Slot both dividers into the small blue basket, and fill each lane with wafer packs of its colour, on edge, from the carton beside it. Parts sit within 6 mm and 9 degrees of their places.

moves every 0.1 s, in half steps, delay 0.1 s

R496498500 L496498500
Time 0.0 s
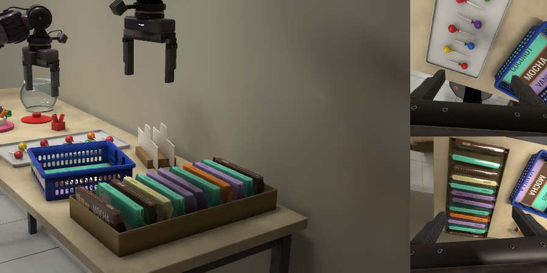C516 R473557556500600500420500560110e427463503 L386589653500600500580500440110e304563624

B504497499
B513490496
L502500500 B524480492
B534472490
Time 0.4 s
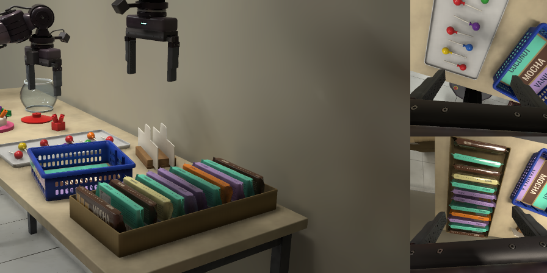C516 R476556556500600500421500561110e429463504 L389589653500600500579500439110e307563624

B541466488
L506502500 B543464487
B541466487
B535471489
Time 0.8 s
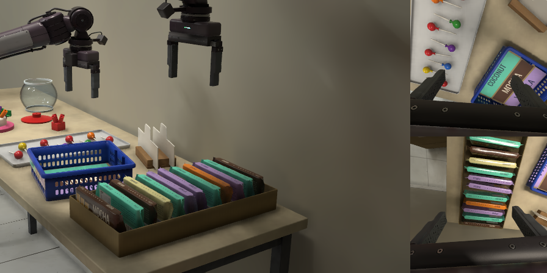C516 R501558556499600500423499564110e449463505 L418590656499600500577500436110e331563630

B527478491
B515487495
hold
R490494498
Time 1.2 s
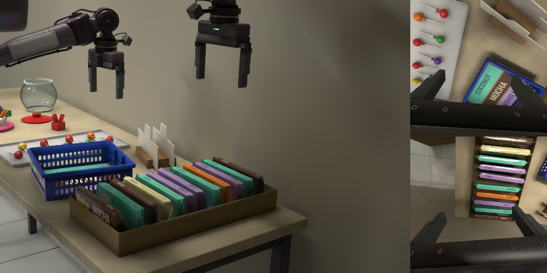C516 R513557554499600500425499566110e462462504 L432590656499600500575500434110e348563633

hold
hold
hold
hold
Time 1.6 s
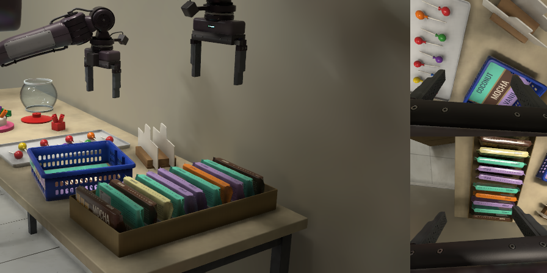C516 R511556554500600500425500566110e462462504 L430589656500600500575500434110e348563633

hold
hold
hold
hold
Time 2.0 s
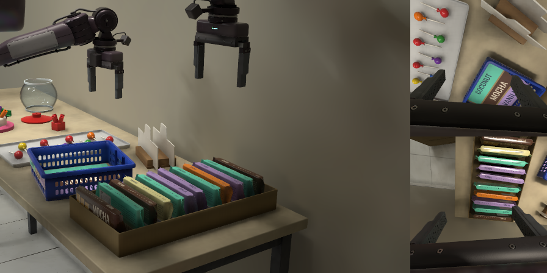C516 R512557554500600500425500566110e462463504 L431589656500600500575500434110e348563633

L499500524504496494500
L503504552508492488500
L504506584514490484500
L501506606521486479500
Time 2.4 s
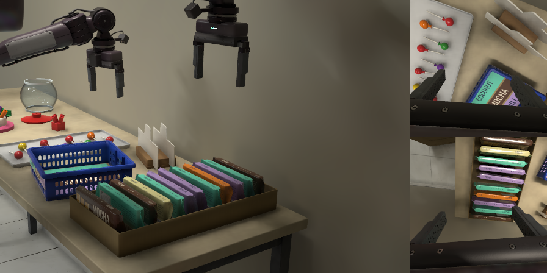C516 R512557554500600500425500566110e462463505 L432590664505600504578499437110e347563634

L489502614523486477500
L471496603523490477500
L436486564519500483500
L401476519510510488500
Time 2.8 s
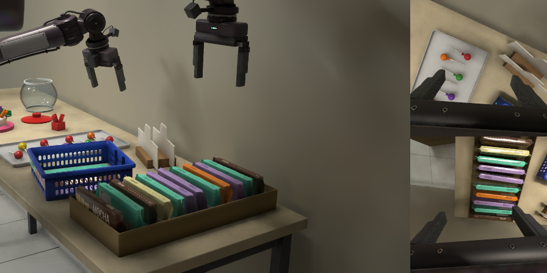C516 R512557555500600500425500566110e462463504 L428590687520596521582495443110e339564640

L390470497506514492500
L396472491506514494500
L420480492504510496500
L446488494502506500500
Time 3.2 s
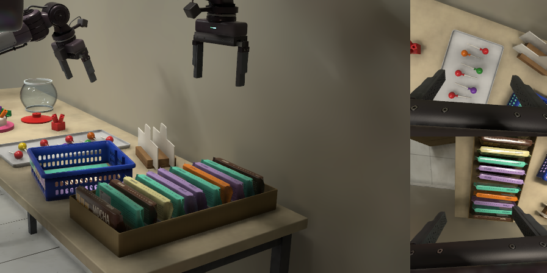C516 R512557554500600500425500566110e462463504 L405584687529593524576493435110e323567626

L474494497
L492500500500502500500
hold
L496498498
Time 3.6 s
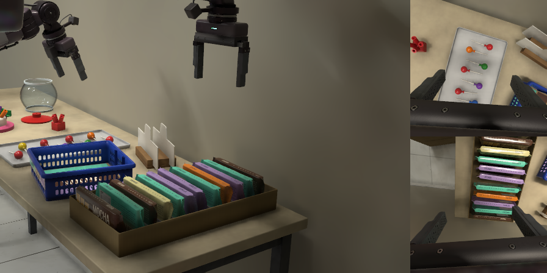C516 R512557554499600500425500566110e462463505 L401583687529593524574494433110e320566619

hold
R496500500
R494508502502500502500
R490518504506502504500e506522494
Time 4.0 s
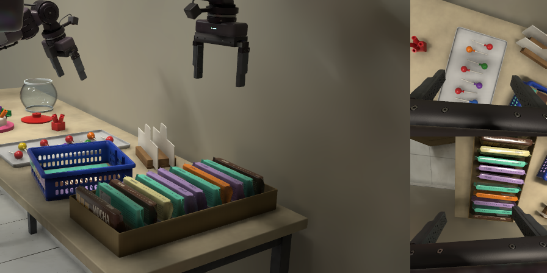C516 R512557554499600500425499566110e462463505 L401583686529593524574494433110e320566619

R486528508508502506500e506534488
R480538513510502508500e508544486
R473546521512502510500e512552490
R467554533514500512500e514560492
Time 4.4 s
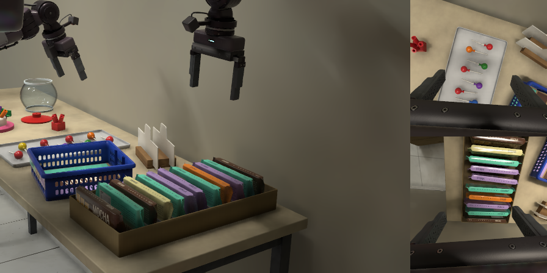C516 R509565557494600507426491567110e463469502 L401583686529593524574494433110e320566619

R461560547516498514500e518570499
R454564561518496515500e520576507
R446566576518492517500e526580513
R437562590518486517500
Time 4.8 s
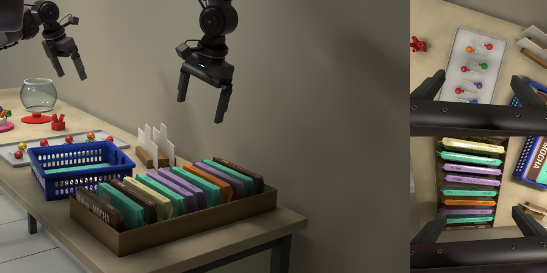C516 R500579568482597519426474563110e467484502 L401583686529593524574494433110e320566619

R429558602516482514500e531580541
R425552614516478512500e532576557
R420540624514474510500e536562573
R415532620512470508500e536554585
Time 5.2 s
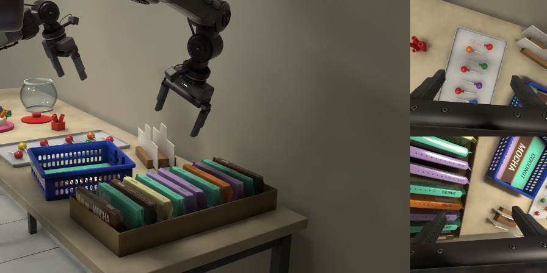C516 R485592592468591526422459547110e473501511 L401583686529593524574494433110e320566619

R417520618510464502500e533542597
R417514610506462498500e529526603
R423508600504462494500e525510607
R431502588504460488500e521494611
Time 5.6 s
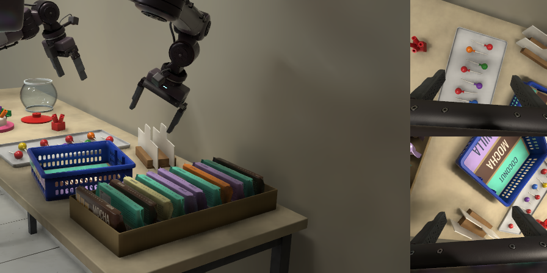C516 R467597618460589521413456522110e481510531 L401583686529593524574494433110e320566619

R444498576502460484500e515480610
R458496563499462480500e507472606
R472494553499464476500e501460602
R487492544499466474500e495454594
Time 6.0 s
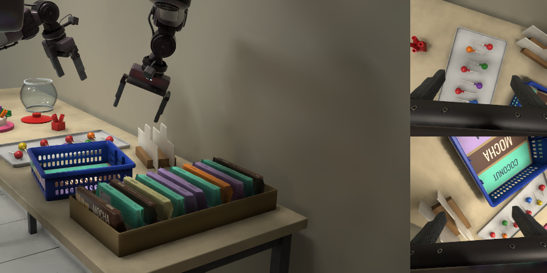C516 R456597634467594510406467493110e484506555 L401583686529593524574494433110e320566619

R499490536497470474500e488454582
R507488528497474474500e484456572 Le506498502
R513488524499478474500e486456564
R517488519497482478500e482458554
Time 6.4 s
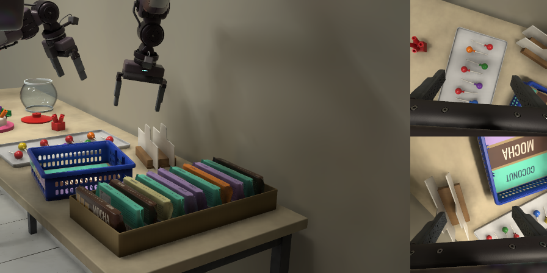C516 R457595642485599503405486472110e482496573 L401583686529593524574494433110e320566619

R520484517497486482500e485466542
R516488512498488484500e487478530
R512492506500492488500e487484524
R506494502500496494500
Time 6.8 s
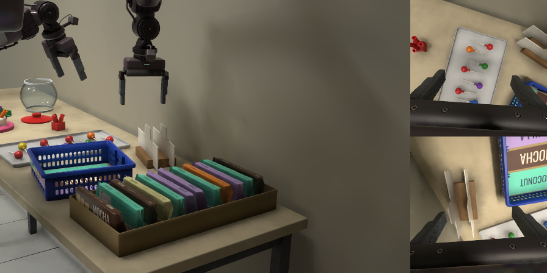C516 R461592646498600500407498463110e479488582 L401583686529593524574494433110e320566619

hold
hold
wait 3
R496498498
hold
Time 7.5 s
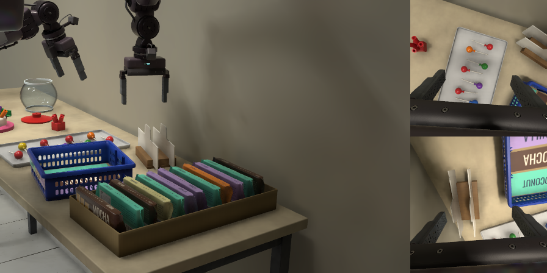C516 R462592646500600500408500462110e478487583 L401583686529593524574494433110e320566619

hold
R498500500500500500460
R500512508500500500460
R501524518500502498460
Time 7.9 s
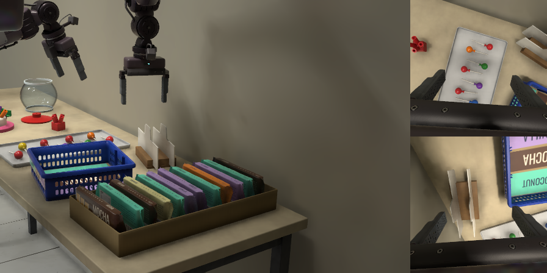C516 R461592646500600500408500462110e478487583 L401583686529593524574494433110e320566619

R501532526
R501536532
R503538530500500500460
R503538528500502500460
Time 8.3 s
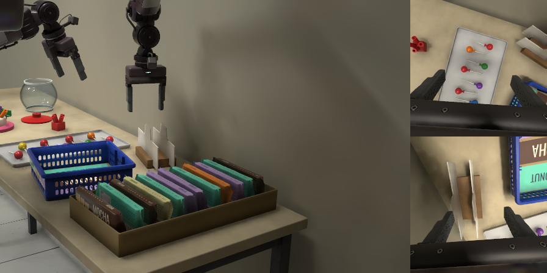C516 R462600653500600500407500463076e475492589 L401583687529593524574494433110e320566619

R501540524502502500460
R501544518502500500460
R502546510500500498460
R500546504500500498473
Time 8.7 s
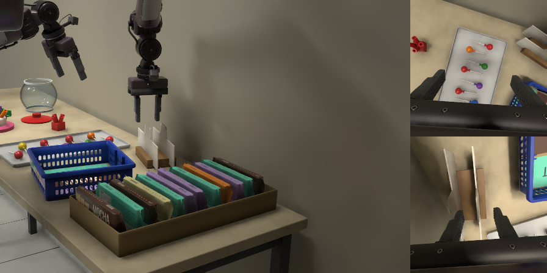C516 R463610658500600500407500463042e470498595 L401583686529593524574494433110e320566619

R498542500e484524514
R498534498502500500470e488520514
R498518498
R500504498
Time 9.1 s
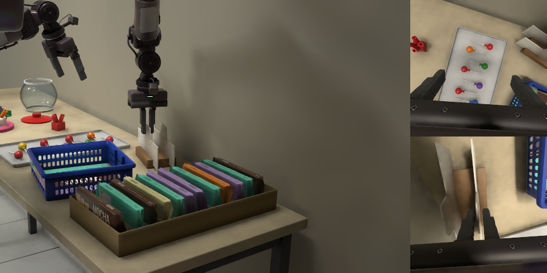C516 R463619658500600500407500463006e467504598 L400583687529593524574494433110e320566619

hold
R498496498
R498480498
R500458498
R500440498
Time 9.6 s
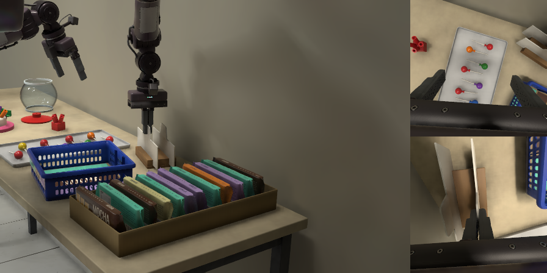C516 R463617658500600500407500463002e468503598 L401583687529593524574494433110e320566619

R498426498
R496404494498496500500
R494396486498490500500e517434480
R487424474500476500500
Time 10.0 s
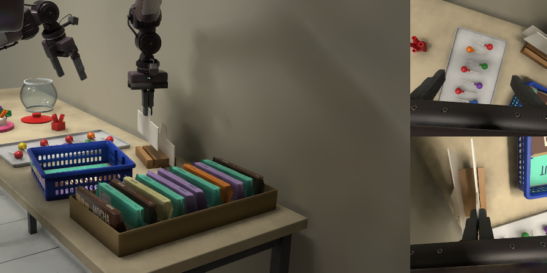C516 R463601658501600500407501462002e472494594 L401583686529593524574494433110e320566619

R479462457500462500500
R477486449500456500500
R477496451500454502500
R477500453498454502500
